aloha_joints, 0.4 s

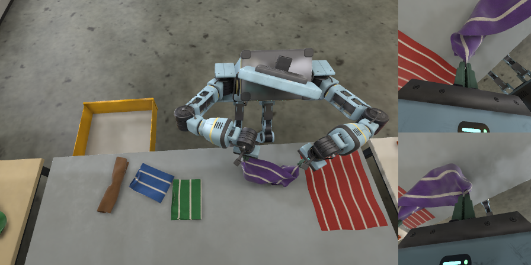R joints 141 40 -84 104 108 -96 86, 495 -156 981, 3 12 -99, -33 -94 -12, 2. L joints 140 29 -85 92 106 -96 6, 528 100 978, 1 -11 -99, -87 -49 5, 3. Torso joints 295. Base. Camera 863 -330 2000, -45 -5 -89, -1 100 -5
[2.438, 0.499, -1.477, 1.612, 1.858, -1.669, 0.104, 0.02, 2.464, 0.698, -1.474, 1.817, 1.884, -1.667, 1.501, 0.02, 0.295, 0.000, 0.000, 0.000]

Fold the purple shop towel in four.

[2.472, 0.528, -1.398, 1.619, 1.920, -1.728, -0.099, 0.04, 2.502, 0.765, -1.415, 1.756, 1.961, -1.742, 1.280, 0.00, 0.297, 0.000, 0.000, 0.000]
